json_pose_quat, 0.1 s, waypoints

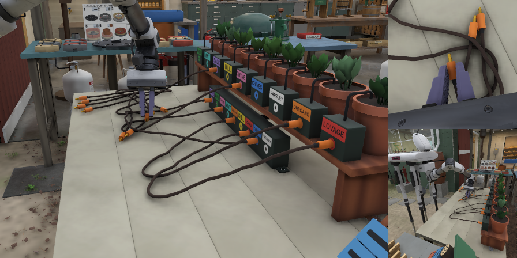R 675 74 48, -11 -47 -87, -98 21 1, 12. Base. Camera 545 -944 388, 24 90 -36, 97 -26 0
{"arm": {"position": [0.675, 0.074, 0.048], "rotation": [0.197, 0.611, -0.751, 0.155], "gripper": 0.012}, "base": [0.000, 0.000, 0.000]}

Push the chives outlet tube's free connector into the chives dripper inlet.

{"arm": {"position": [0.701, 0.040, 0.094], "rotation": [0.175, 0.720, -0.644, 0.193], "gripper": 0.000}}
